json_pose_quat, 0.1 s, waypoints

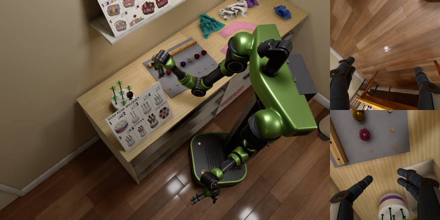R 500 -414 1008, -1 2 -100, -39 92 2, 53, tips 0 -36 145, 12 35 146, -12 35 146. L 281 427 804, 33 34 -88, -94 6 -33, 126, tips 0 75 145, 12 -74 147, -12 -74 147. Base. Camera 546 596 2367, -4 -46 -88, -100 8 1
{"right": {"position": [0.500, -0.414, 1.008], "rotation": [0.003, 0.199, -0.980, -0.011], "gripper": 0.053, "thumb": [0.000, -0.036, 0.145], "index": [0.012, 0.035, 0.146], "middle": [-0.012, 0.035, 0.146]}, "left": {"position": [0.281, 0.427, 0.804], "rotation": [0.247, -0.685, 0.685, 0.004], "gripper": 0.126, "thumb": [0.000, 0.075, 0.145], "index": [0.012, -0.074, 0.147], "middle": [-0.012, -0.074, 0.147]}, "base": [0.000, 0.000, 0.000]}

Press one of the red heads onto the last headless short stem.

{"right": {"position": [0.466, -0.441, 0.999], "rotation": [0.006, 0.173, -0.985, -0.009], "thumb": [0.000, -0.035, 0.145]}, "left": {"position": [0.282, 0.427, 0.804]}}
